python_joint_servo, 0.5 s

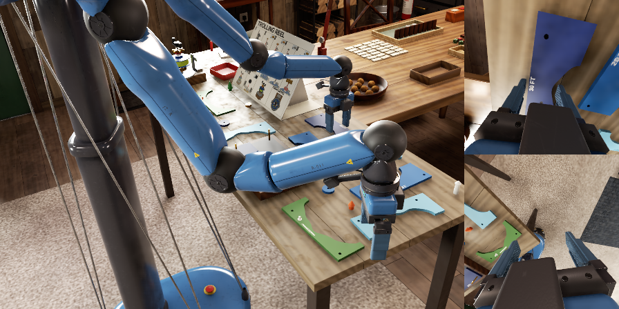R joints 13 23 92 0 -115 -13, 548 -328 178, 0 0 -100, 0 -100 0, 94. L joints 21 34 45 0 -79 -80, 582 404 18, 0 0 -100, -86 -52 0, 62. Torso joints 777. Base. Camera 357 -1011 830, -10 83 -54, 99 6 -8
right.servo_j([0.236, 0.405, 1.598, 0.000, -2.004, -0.236])
right.gripper.move(0.094)
left.servo_j([0.360, 0.587, 0.791, 0.001, -1.377, -1.389])
left.gripper.move(0.062)
torso.move(0.777)
base.move(0.000, 0.000, 0.000)

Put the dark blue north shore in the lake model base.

right.servo_j([0.235, 0.406, 1.597, 0.000, -2.003, -0.235])
left.servo_j([0.359, 0.598, 0.756, 0.001, -1.351, -1.380])
left.gripper.move(0.022)
